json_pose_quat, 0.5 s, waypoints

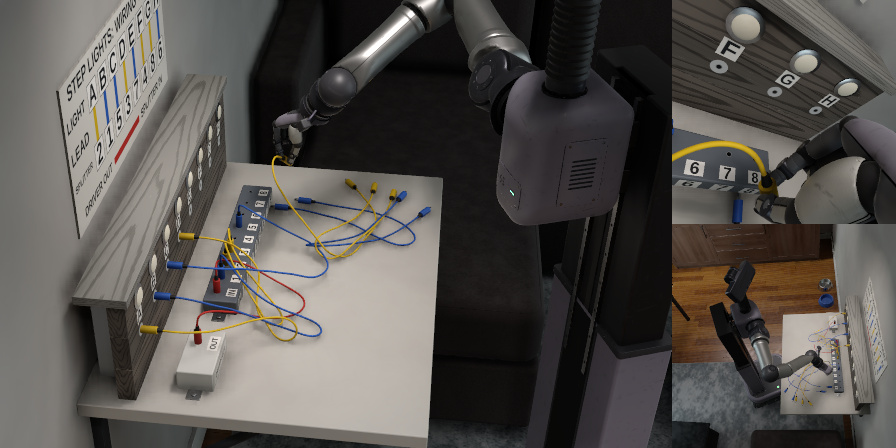R 387 -431 159, 10 6 -99, 56 -83 1, 1, tips 11 29 104, 13 50 105, 6 37 53, -9 36 47. Base. Camera 782 1289 1213, -23 -79 -57, -96 27 2
{"arm": {"position": [0.387, -0.431, 0.159], "rotation": [0.014, -0.954, -0.293, -0.058], "gripper": 0.001, "thumb": [0.011, 0.029, 0.104], "index": [0.013, 0.050, 0.105], "middle": [0.006, 0.037, 0.053], "ring": [-0.009, 0.036, 0.047]}, "base": [0.000, 0.000, 0.000]}

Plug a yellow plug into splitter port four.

{"arm": {"position": [0.471, -0.378, 0.157], "rotation": [-0.002, -0.944, -0.008, -0.329], "gripper": 0.000, "thumb": [0.013, 0.040, 0.100], "index": [0.015, 0.039, 0.101], "middle": [0.006, 0.038, 0.053]}}
